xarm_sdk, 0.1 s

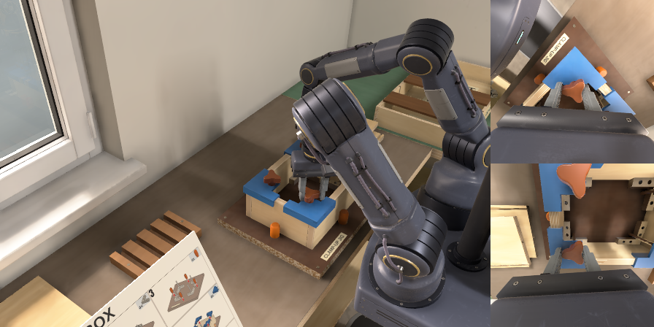R 456 -99 140, 0 0 -100, -9 100 0, 39. L 337 87 139, 0 0 -100, 76 64 0, 39. Base. Camera -67 907 908, 48 -64 -60, -80 -60 1
right.set_servo_cartesian([456.0, -98.7, 139.5, 179.9, 0.1, -174.9])
right.set_gripper_position(300)
left.set_servo_cartesian([337.4, 87.4, 138.8, 179.8, 0.0, 130.2])
left.set_gripper_position(300)
base.move(0.0, 0.0, 0.0)

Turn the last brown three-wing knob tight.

right.set_servo_cartesian([456.0, -98.2, 139.8, 180.0, 0.0, -175.0])
right.set_gripper_position(524)
left.set_servo_cartesian([337.2, 87.9, 139.2, 179.9, 0.0, 129.6])
left.set_gripper_position(524)
